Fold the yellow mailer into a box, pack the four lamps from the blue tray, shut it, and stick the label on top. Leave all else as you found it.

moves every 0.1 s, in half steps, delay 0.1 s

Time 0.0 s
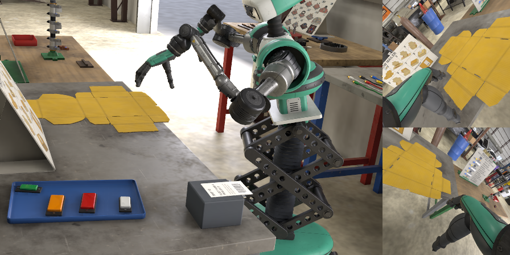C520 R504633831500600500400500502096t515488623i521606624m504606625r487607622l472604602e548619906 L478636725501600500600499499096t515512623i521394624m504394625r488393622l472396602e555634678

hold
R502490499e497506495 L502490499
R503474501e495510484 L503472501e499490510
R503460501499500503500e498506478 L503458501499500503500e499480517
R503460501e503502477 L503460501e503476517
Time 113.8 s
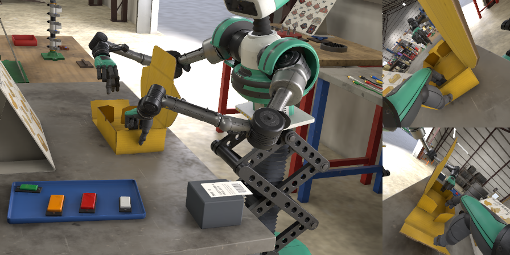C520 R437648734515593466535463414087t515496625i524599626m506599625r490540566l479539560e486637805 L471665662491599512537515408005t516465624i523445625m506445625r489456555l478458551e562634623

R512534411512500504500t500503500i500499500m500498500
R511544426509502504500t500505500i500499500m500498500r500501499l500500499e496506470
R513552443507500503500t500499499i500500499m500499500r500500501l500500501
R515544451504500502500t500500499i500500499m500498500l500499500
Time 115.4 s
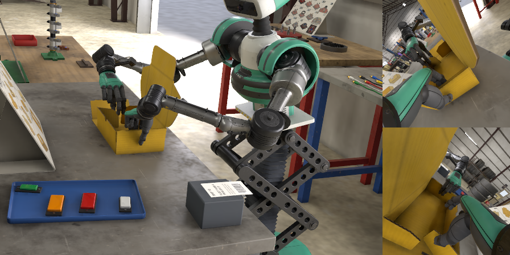C520 R446651704512596474537471412080t515499624i523594625m506594625r490540566l478539560e484638792 L471665662491599512537515408005t516465624i523445625m506445625r489456555l478458551e562634623

R469466581493500497500
R469486600494500494500
R469494607494500494500e510496564
R470504602495500496500e512494558
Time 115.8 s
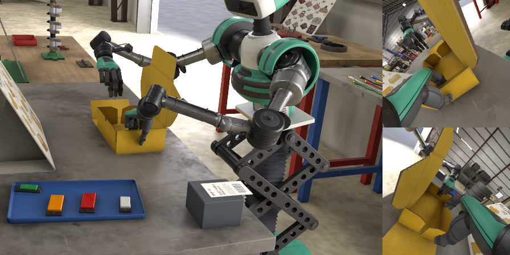C520 R441644722514594468535465413080t515499624i523594625m506594625r490540566l478539560e485637803 L471665662491599512537515408005t516465624i523445625m506445625r489456555l478458551e562634623

R470518595495500496500e513498548
R472532585495498496500e514502538
R473542579495498496500
R478536557
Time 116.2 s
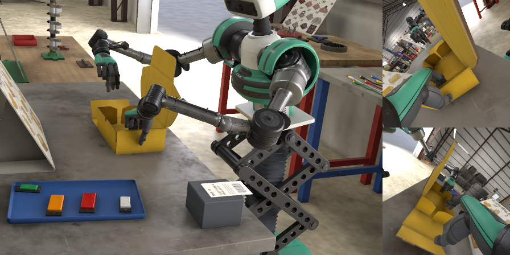C520 R436647742516592464535460415080t515499624i523594625m506594625r490540566l478539560e488637813 L471665662491599512537515408005t516465624i523445625m506445625r489456555l478458551e562634623

R487520524499500498500
hold
hold
R498530489499500498500
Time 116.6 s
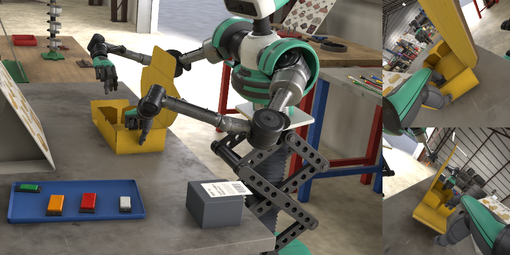C520 R434651748516591462535459416080t515499624i523594625m506594625r490540566l478539560e489637814 L471665662491599512537515408005t516465624i523445625m506445625r489456555l478458551e562634623

R501556483495500496500
R507562473490500495500
R511552463487500494500
R514542457487500494500
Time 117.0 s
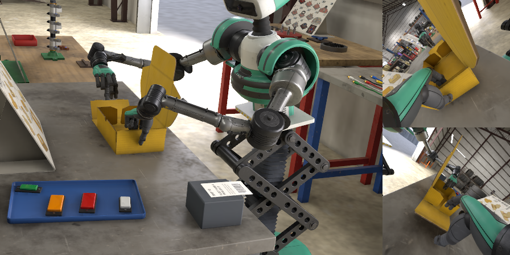C520 R436660744519588457534453418080t515499624i523594625m506594625r490540566l478539560e491643811 L471665662491599512537515408005t516465624i523445625m506445625r489456555l478458551e562634623

R514532454490500495500
R514518457492500495500
R512506458493500497500
R511482461497500499500
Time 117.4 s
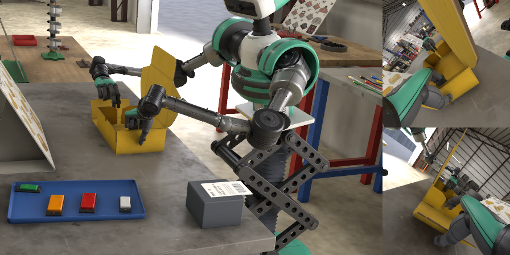C520 R440665735522584451532446422080t515499624i523594625m506594625r490540566l478539560e493647808 L471665662491599512537515408005t516465624i523445625m506445625r489456555l478458551e562634623

R509460464503500501500
R509444464505500501500
R512444458508500502500e486482497
R516450449512500504500t500505501
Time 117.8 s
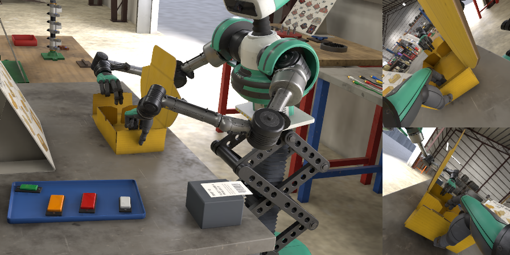C520 R443656728521586453533448421085t515494624i523594625m506594625r490540566l478539560e491645807 L471665662491599512537515408005t516465624i523445625m506445625r489457555l478458551e562634623

R520458439513500506500t500508501
R523470430515500505500t500510501
R525482425515500505500t500512502
R527496421515500505500t500513502
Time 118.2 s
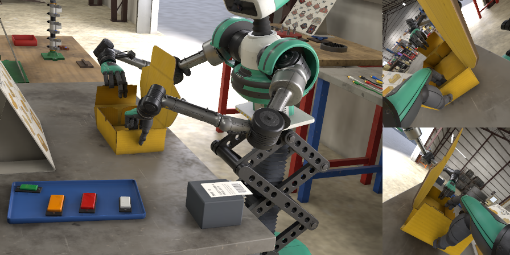C520 R448646717516592463535460416086t515493623i523594625m506594625r490541566l478539560e487641801 L471665662491599512537514408006t516465624i523445625m506445625r489457555l478458551e562634623

R525508425514500503500t500514502
R514514450507500500500t500515502
Rt501515501
Rt501518502r500499501
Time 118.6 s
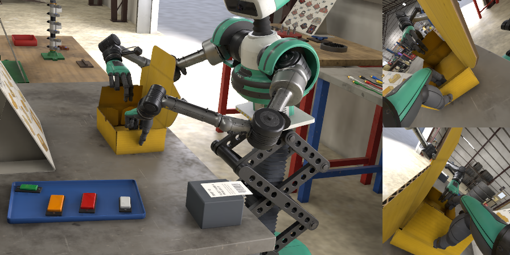C520 R452645706512595472537470412086t514493623i523594625m506594625r490541566l478539560e485639796 L472665661491599512537515408006t516466624i523445625m506445625r489457555l478458551e562634623

Rt501519502
Rt501519502r500498500
Rt501520502
R493514500t501511502i500496500m500497500r500499500
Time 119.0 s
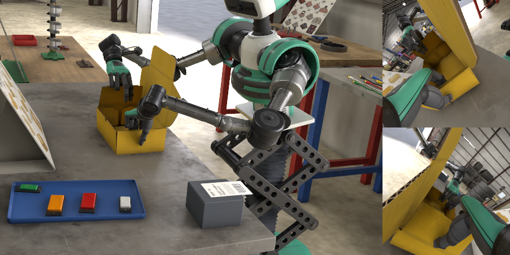C520 R452645706512595472537470412086t515493623i523594625m506594625r490541566l478539560e485639796 L472665661491599512537514408006t516466624i523445625m506445625r489457555l478458551e562634623

R476506538490500492500t501506501i500491500m500491500
R460496578482500490500t500504501i500488500m500488500
R451482597478502487500t501501500i500488500m500488500
R452470599478502487500t500503501i500501500m500501500
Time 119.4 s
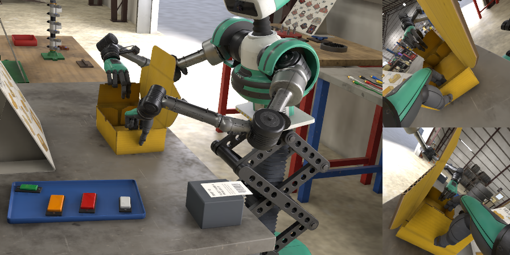C520 R448643717515592465536461415071t515498624i523584625m506584625r490540566l478539560e487640803 L472665661491599512537515408006t516466624i523445625m506445625r489457555l478458551e562634623

R450472600479500489500t501510501i500499500m500500499r500500498l501500499e504486542
R450484600479500489500t500515500i500498500m500498499r500500497l501500497
R450504600478500490500t500500499i500497500m500497500r501500500l501500500
R455530592478500490500t500500499i500495500m500496501r500500501l500500501
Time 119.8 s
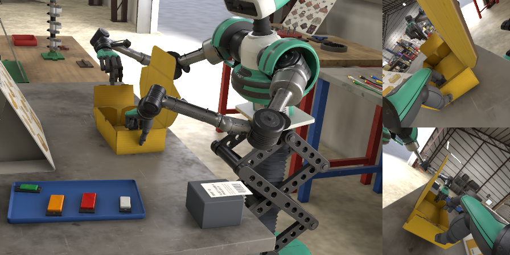C520 R439637738521584450532446422057t515509625i523581625m506582625r490540564l479539558e488638811 L472665661491599512537515408006t516466624i523445625m506445625r489457555l478458551e562634623

R466564567478500490500t500503500m500496501
R481586530478500487500t500512500m500496500
R503584477479500489500t500505500i500498500
R522568436483500491500t500507500i500496500m500495499r500500498l500500498
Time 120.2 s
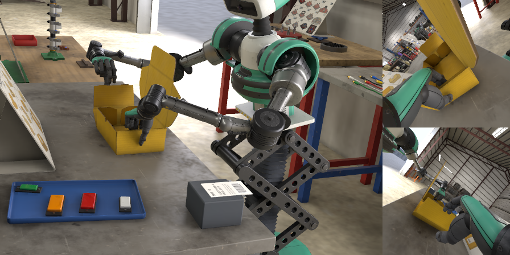C520 R434650749527572436527431433049t515513625i523577625m506577625r490540566l479539559e491644809 L471665661491599512537515408006t516466624i523445625m506445625r489457555l478458551e562634623

R530546417487500494500t500503500i501500500m501500500r500500501l501500500
R531528416490500495500i500499500m500499500r500500501e519532477
R531506416i500502500m500503501r500500501l500500501
R529492420500500500500i500502500m500501500
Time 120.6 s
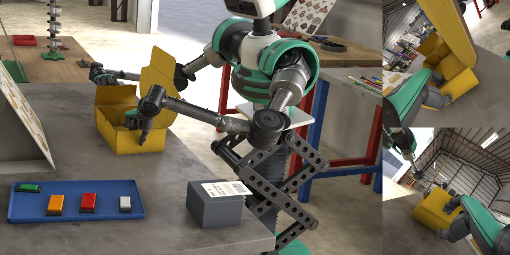C520 R441657732530564430524424440044t515516625i524575625m506576625r490540566l479539559e495651804 L471665662491599512537515408006t516466624i523445625m506445625r489457555l478458551e562634623

R524488427513500506500i500502500m500501500
R520490439527500510500
R513494455533500513500
R509502469536500513500m500502501
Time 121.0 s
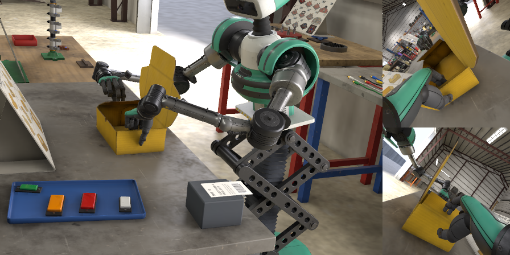C520 R447654718526574439528433431045t515517625i524577625m506576625r490540566l478539559e494650802 L471665662491599512537515408006t516466624i523445625m506445625r489457555l478458551e562634623

R504506479536500513500
R501510483534500514500
R499512487535500516500
R499516487537500515500
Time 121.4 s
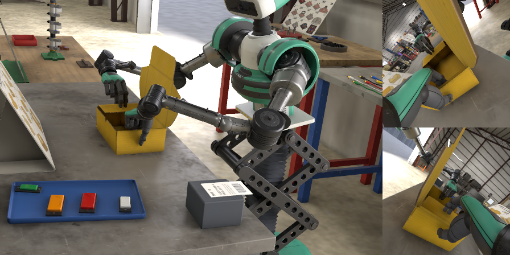C520 R449656715517590460534457417046t515517625i524577625m506578625r490540566l478539559e490645802 L471665662491599512537515408006t516466624i523445625m506445625r489457555l478458551e562634623

R499522487536500513500
R498526489533500513500
Rm500499500
R495508496507500503500
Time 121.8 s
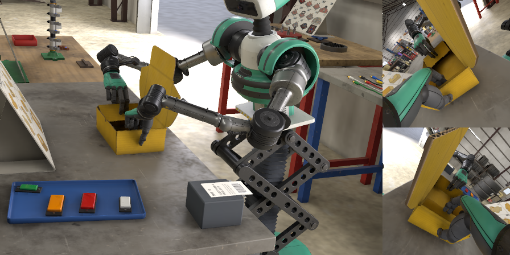C520 R449659714508598484538482409046t515517625i524577625m506578626r490540566l478539559e487641799 L471665662491599512537515408006t516466624i523445625m506445625r489457555l478458551e562634623

Ri500499500
Rm500498500
hold
hold
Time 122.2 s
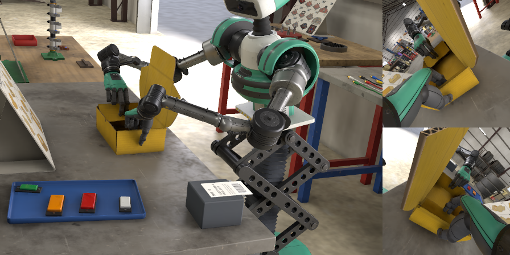C520 R449660714507599484538483409045t515517625i524577625m506577625r490540566l478539559e487641799 L471665662491599512537515408006t516466624i523445625m506446625r489457555l478458551e562634623

hold
R496508500491500493500t500502500i500498500
R495510503482500490500t500505500i500495500e511512514
R491510505478500490500t500501500
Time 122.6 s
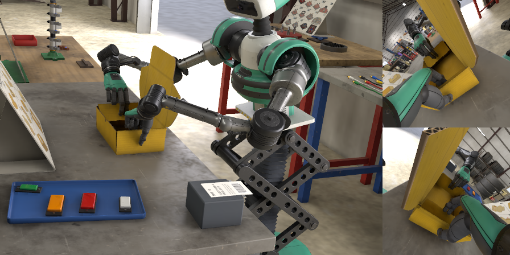C520 R449660714509598480537478410044t515517625i524576625m506577625r490540566l478539559e488642801 L471665662491599512537515408006t516466624i523445625m506446625r489457555l478458551e562634623

R491510505478500490500t500507499m500496499
R493512504478500490500m500495499r500500498l501500499
R492512502478500490500t500507499i499495499m500495499l501500498
R493518500486500492500t501506499i499494499m500495499
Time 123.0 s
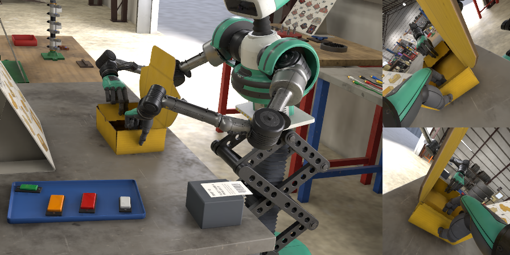C520 R448661715516592464535461415040t515520624i524575626m506575625r490540565l479539559e491646803 L471665662491599512537515408006t516466624i523445625m506446625r489457555l478458551e562634623

R495526496r500501499
R497534495
R495540496
R496540498
